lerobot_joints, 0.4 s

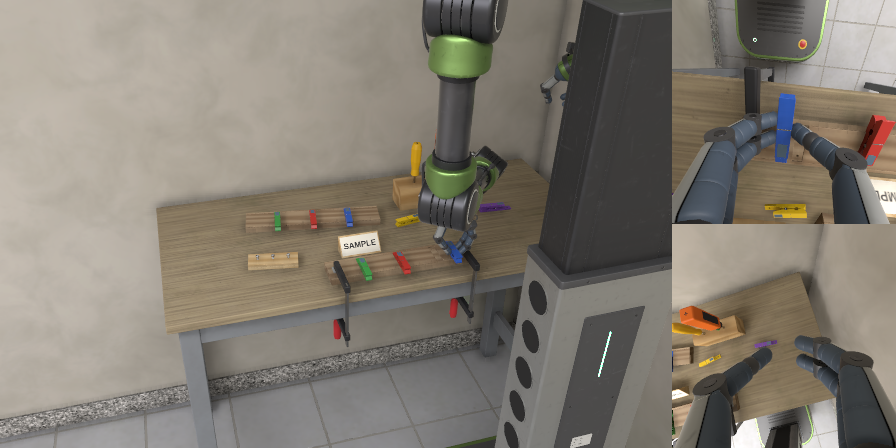R joints 20 -2 130 48 -99 92, 508 -273 361, 50 -5 -87, -21 -98 -6, 25, tips 0 -22 145, 12 20 146, -12 21 146. L joints -40 -5 88 -30 -107 -52, 340 66 63, 1 -3 -100, 0 100 -3, 11, tips 0 15 145, 12 -14 146, -12 -14 147. Torso joints 824. Base. Camera -956 724 1038, 82 -22 -53, -27 -96 -1
{"right_j1.pos": 19.9, "right_j2.pos": -1.7, "right_j3.pos": 129.7, "right_j4.pos": 47.6, "right_j5.pos": -99.4, "right_j6.pos": 92.4, "right_grip.pos": 20, "right_thumb_x.pos": 0.0, "right_thumb_y.pos": -21.7, "right_thumb_z.pos": 145.3, "right_index_x.pos": 11.5, "right_index_y.pos": 19.9, "right_index_z.pos": 146.0, "right_middle_x.pos": -11.5, "right_middle_y.pos": 20.5, "right_middle_z.pos": 146.3, "left_j1.pos": -40.3, "left_j2.pos": -5.5, "left_j3.pos": 88.3, "left_j4.pos": -29.9, "left_j5.pos": -106.9, "left_j6.pos": -52.4, "left_grip.pos": 9, "left_thumb_x.pos": 0.0, "left_thumb_y.pos": 14.6, "left_thumb_z.pos": 144.9, "left_index_x.pos": 11.5, "left_index_y.pos": -13.6, "left_index_z.pos": 146.4, "left_middle_x.pos": -11.5, "left_middle_y.pos": -13.7, "left_middle_z.pos": 146.5, "t1.pos": 823.6, "forward.pos": 0.0, "left.pos": 0.0, "turn_left.pos": 0.0}

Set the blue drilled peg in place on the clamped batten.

{"right_j1.pos": 19.9, "right_j2.pos": -1.7, "right_j3.pos": 129.7, "right_j4.pos": 47.6, "right_j5.pos": -99.4, "right_j6.pos": 92.4, "right_grip.pos": 20, "right_thumb_x.pos": 0.0, "right_thumb_y.pos": -21.7, "right_thumb_z.pos": 145.2, "right_index_x.pos": 11.5, "right_index_y.pos": 19.3, "right_index_z.pos": 146.0, "right_middle_x.pos": -11.5, "right_middle_y.pos": 20.1, "right_middle_z.pos": 146.4, "left_j1.pos": -34.5, "left_j2.pos": -6.1, "left_j3.pos": 86.5, "left_j4.pos": -30.8, "left_j5.pos": -101.6, "left_j6.pos": -56.6, "left_grip.pos": 0, "left_thumb_x.pos": 0.0, "left_thumb_y.pos": 4.8, "left_thumb_z.pos": 141.4, "left_index_x.pos": 11.5, "left_index_y.pos": -5.7, "left_index_z.pos": 143.3, "left_middle_x.pos": -11.5, "left_middle_y.pos": -6.1, "left_middle_z.pos": 143.5, "t1.pos": 823.6, "forward.pos": 0.0, "left.pos": 0.0, "turn_left.pos": 0.0}
